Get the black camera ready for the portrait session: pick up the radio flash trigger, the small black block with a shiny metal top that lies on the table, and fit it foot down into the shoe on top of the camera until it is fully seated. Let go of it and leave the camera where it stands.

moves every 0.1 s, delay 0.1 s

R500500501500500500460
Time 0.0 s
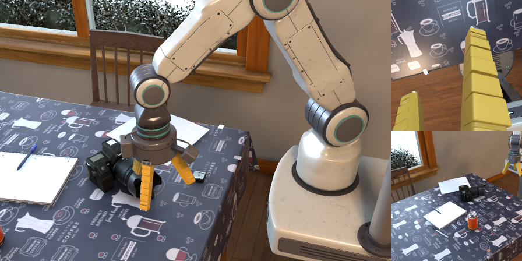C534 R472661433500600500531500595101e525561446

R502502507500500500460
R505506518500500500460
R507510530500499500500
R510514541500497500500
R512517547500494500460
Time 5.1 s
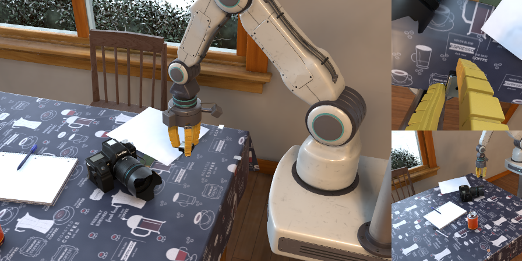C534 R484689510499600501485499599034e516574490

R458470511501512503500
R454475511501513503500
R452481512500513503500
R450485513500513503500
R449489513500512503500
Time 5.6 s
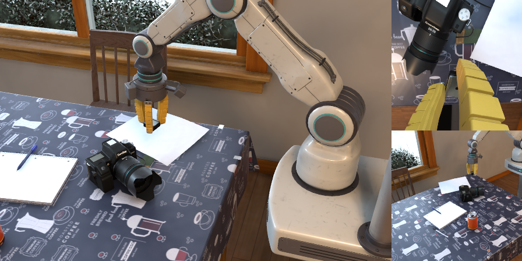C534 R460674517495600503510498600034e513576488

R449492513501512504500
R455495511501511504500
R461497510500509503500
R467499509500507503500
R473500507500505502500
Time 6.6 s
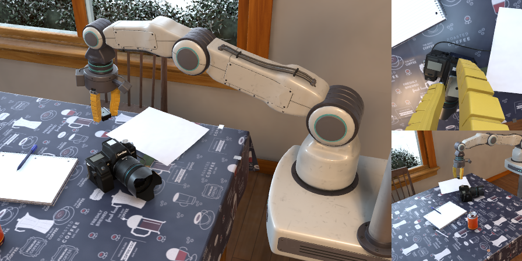C534 R428671525490599505534499594034e494610493

hold
hold
R501499501
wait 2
R502501500
R506512496499500498500
R509523493498500496500
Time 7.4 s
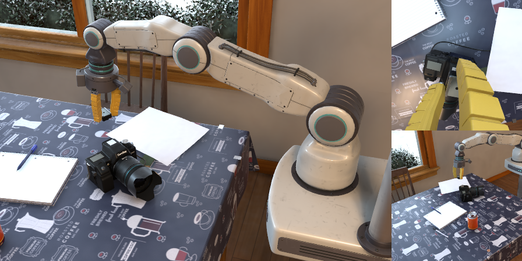C534 R429672525490599505534499594034e494610493

R508530494498500495500
R506530496498500495500
R503524498
R501516499499500499500
R501510500
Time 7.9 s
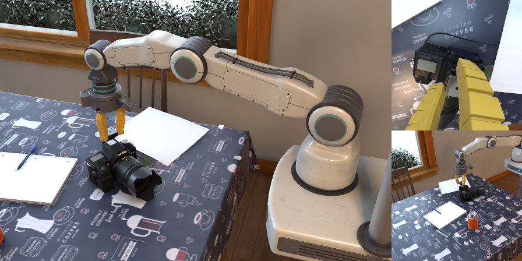C534 R432687522497600501533500594034e493616493

R501509501500500500500
hold
hold
hold
R501505500
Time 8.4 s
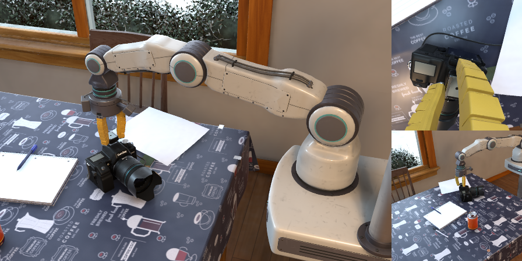C534 R432690522498600501533500594034e492618493

R502510500
R502514500
R503517499
R502517500
hold
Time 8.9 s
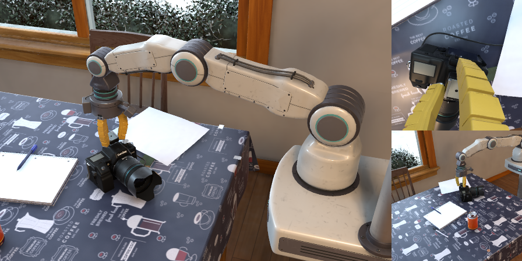C534 R432691522497600502533500594036e492618493

hold
hold
R501510501
R501506501
R500503501
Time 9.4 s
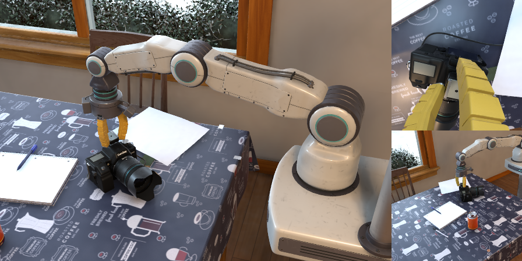C534 R432691522497600501533500594036e492618493

R500500502
R500498502
R500497501
hold
hold
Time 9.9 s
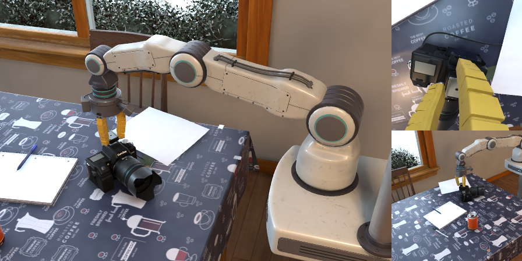C534 R432689522498600501533500594034e492618493

hold
R500498501
R500497501
hold
hold
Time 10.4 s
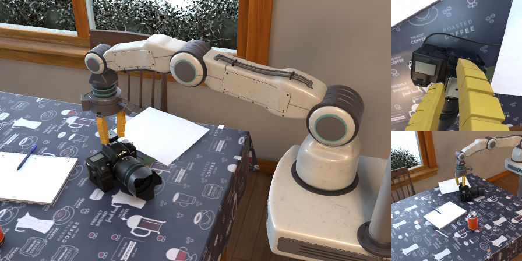C534 R432689522498600501533500594034e492618493

R501499500
hold
hold
R500495500
R500491500
R501493500
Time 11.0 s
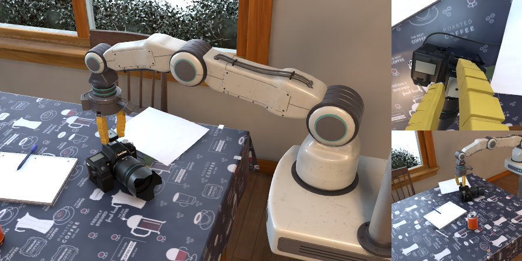C534 R432688522498600501533500594034e492618493

hold
hold
hold
R501504500
R501508500499500499500
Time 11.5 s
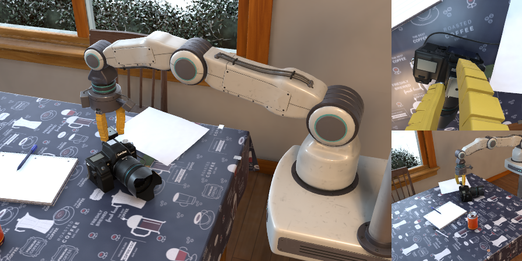C534 R432686522498600501533500594034e493617493

R501509500
R500507501
hold
R501501501
hold
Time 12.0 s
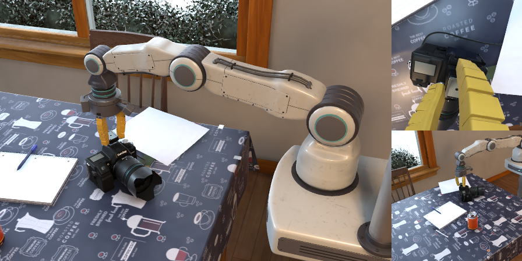C534 R432690522499600501533500594034e492621493

hold
R500501501500501500518
hold
hold
hold
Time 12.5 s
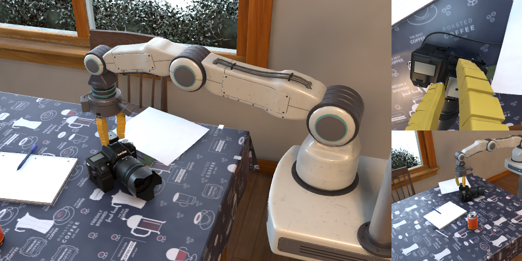C534 R432690522499600501534500594035e492621493

hold
R501499500
hold
hold
hold
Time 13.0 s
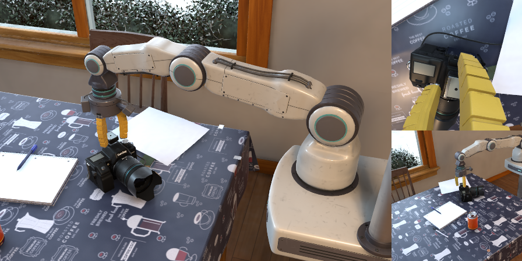C534 R432690522499600501534500594051e492621493

R501490500
R501482500
R501483499
R502490498500499500500
R502495498
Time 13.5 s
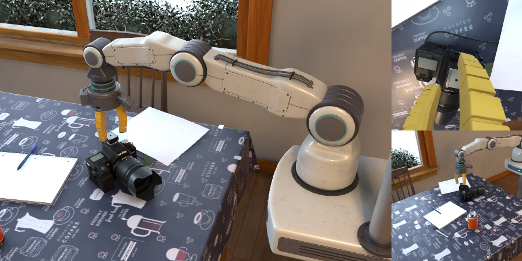C534 R432684522499600501534500594051e492618493

hold
hold
R501500500500500500460
R501500500500500500460
R500499501500500500460
hold
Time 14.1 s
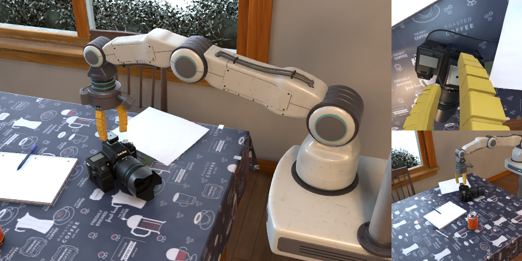C534 R432684522499600501533500594051e493615493

R501500500500500500460
R501500500500500500460
hold
hold
hold
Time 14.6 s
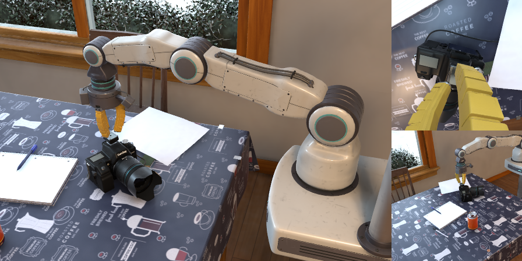C534 R432683522499600501533500594016e493616493

hold
R501500500
R501503500
R500506500
R500507500
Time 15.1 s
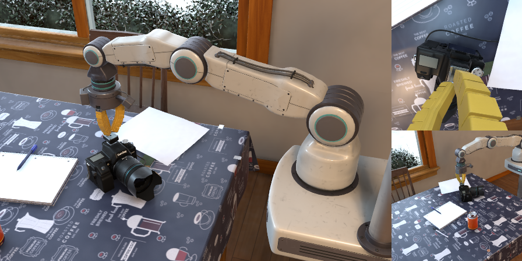C534 R432684522499600501533500594001e493616493

R501507500
R501506500
R500505501
R500504501
hold
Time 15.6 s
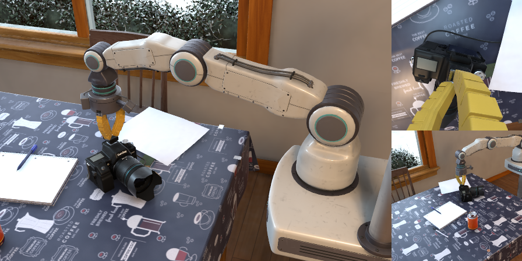C534 R432687522499600501533500594001e492618493

hold
R501507500
R502511500
R502514500
R503516499
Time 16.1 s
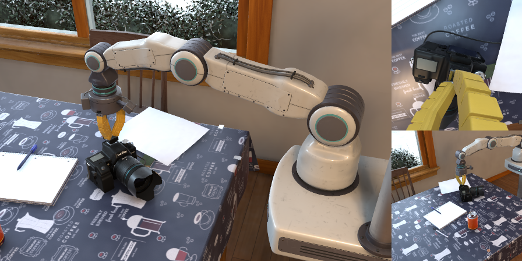C534 R432687522498600501533500594001e492617493

R503516499
hold
hold
R502511500
R501506500
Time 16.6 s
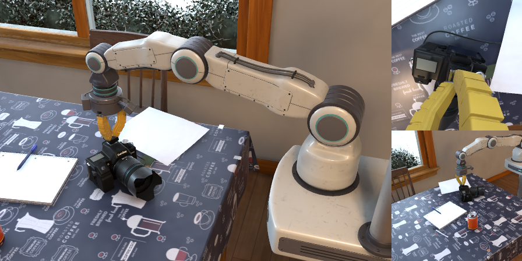C534 R432688522498600501533500594001e493616493

R501501501
R501495501500500500540
R503481500500501500540
R507467498500500500540
R515462494500500500540
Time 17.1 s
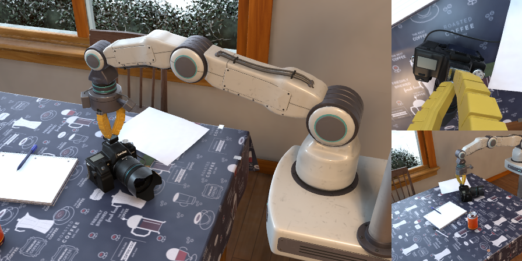C534 R433684522499600501534500594002e493614493

R521464491500500500540
R521473491500500500540
R517484493500500500533
R510493496
hold
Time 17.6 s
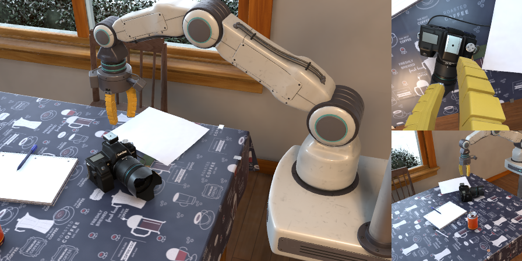C534 R442668517498600501534500594044e501591489

hold
hold
hold
hold
R491505505500500500494
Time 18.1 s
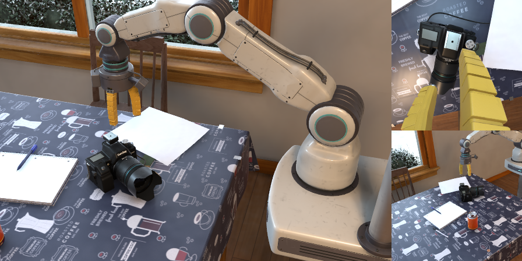C534 R443668517498600501534500594061e502590489

R482510509
R480517510
R482521509500499500500
R485524508
R490526505
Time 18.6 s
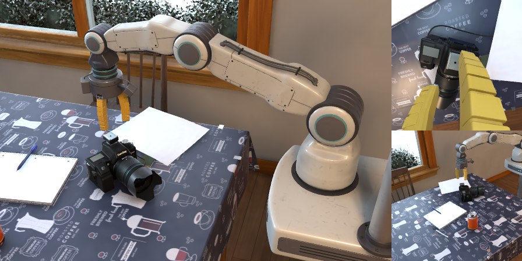C534 R434676521499600501533500594056e495607492

R495526503500499501500
R498522501
R500517501
R500513500
R500510501
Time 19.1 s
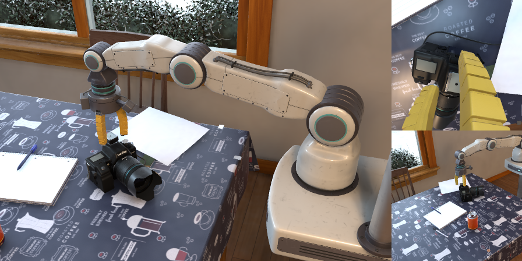C534 R432688522499600501532500595056e492620493

R500505500500500500500
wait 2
R501500500500500500460
R501500501500500500460
R501499501500500500460
hold
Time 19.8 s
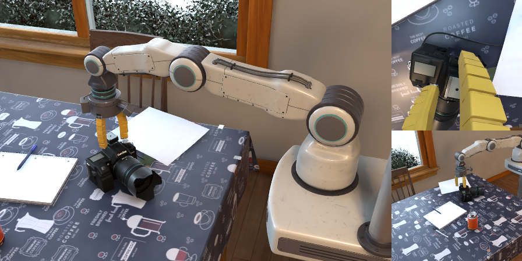C534 R432690522499600501532500595056e492622493

R501500500500500500460
R500500500500500500460
R500500500500500500490
R500500500500500500490
R500501501500500500490
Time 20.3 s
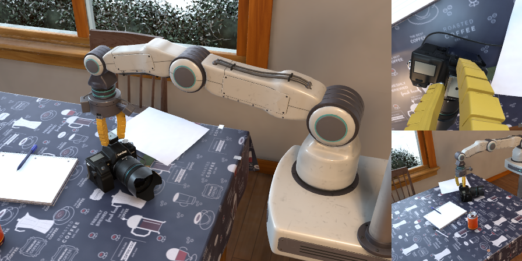C534 R432690522499600501532500595035e492622493

R500501501500500500490
R500501501500500501490
R500501501500500501490
hold
hold
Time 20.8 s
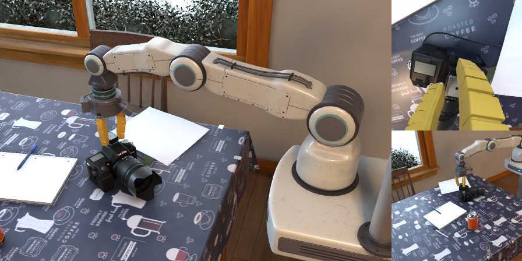C534 R432690522499600501532500595035e492621493

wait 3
R500499501
R500497501
hold
hold
R500499500
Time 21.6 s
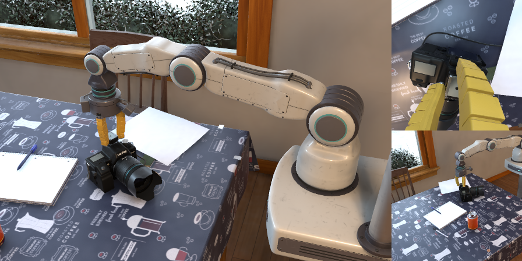C534 R432690522499600501532500595035e492621493

R500500500500500500515
hold
hold
hold
R501500500
hold
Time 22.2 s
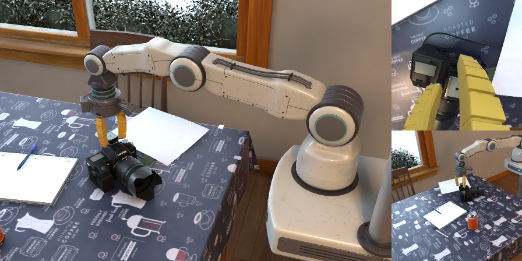C534 R431690522499600501532500595048e492621493

R501499501500500500527
R501491501
R502482500
R504471498
R507465497
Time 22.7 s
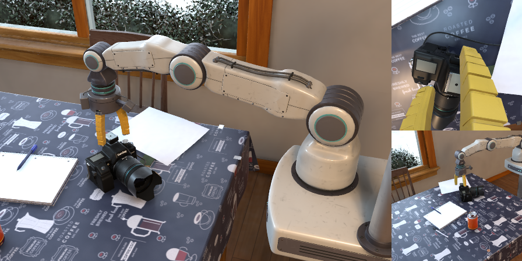C534 R432686522499600501532500595072e492619493

R511466496
R513472495
R513479495
R511486496
R506494498
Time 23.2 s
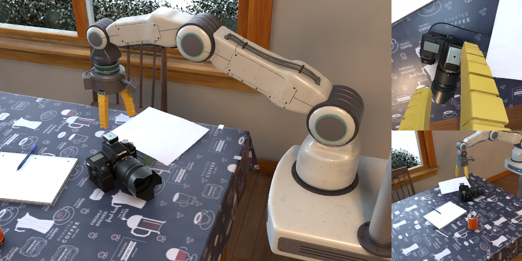C534 R437670520498600501532500595076e497600491

hold
hold
hold
R501499500
hold
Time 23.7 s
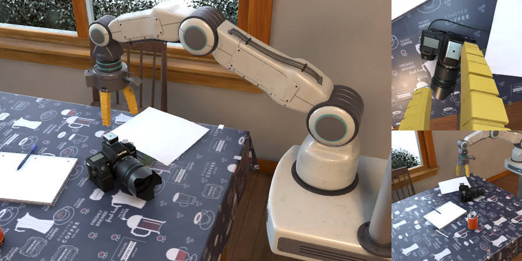C534 R438669519499600501532500595076e498597490

hold
hold
hold
hold
hold
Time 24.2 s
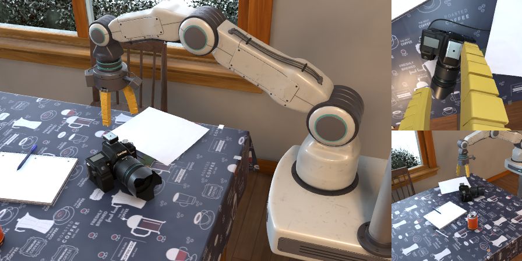C534 R438668519499600501532500595076e498597490

hold
hold
hold
hold
hold
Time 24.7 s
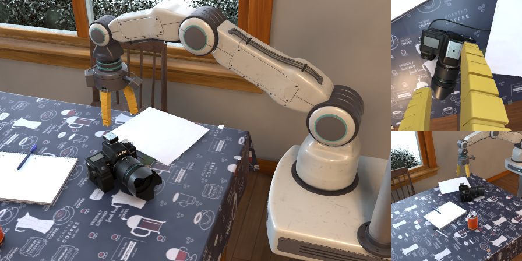C534 R438669519499600501532500595076e498597490

done
